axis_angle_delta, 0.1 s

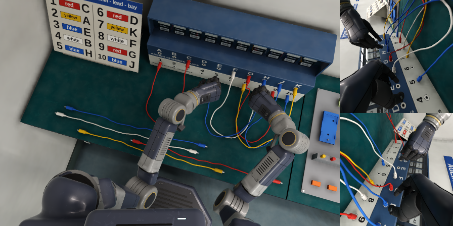R 585 -208 159, 82 -9 -57, 13 99 3, 13, tips 15 27 124, 15 66 126, 7 44 71, -10 40 63, -22 39 57. L 583 -18 135, 82 12 -56, -17 98 -4, 13, tips 15 -27 124, 15 -67 125, 6 -43 74, -10 -40 66, -22 -39 59. Base. Camera 149 -10 1148, 27 9 -96, 29 -96 -1

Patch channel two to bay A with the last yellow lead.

right position: -3.3 0.7 -0.2; rotation: 0.02 -0.05 -1.00 9.5; gripper: 1.3; thumb: 0.0 0.0 0.0; index: 0.0 0.0 0.0; middle: 0.0 0.0 0.2; ring: 0.0 0.1 0.2; little: 0.0 0.0 0.2
left position: -3.3 3.9 1.2; rotation: 0.00 0.00 1.00 9.0; gripper: 1.3; thumb: 0.0 0.0 0.0; index: 0.0 0.0 0.0; middle: 0.0 -0.1 0.0; ring: 0.0 0.0 0.0; little: 0.1 0.0 0.1
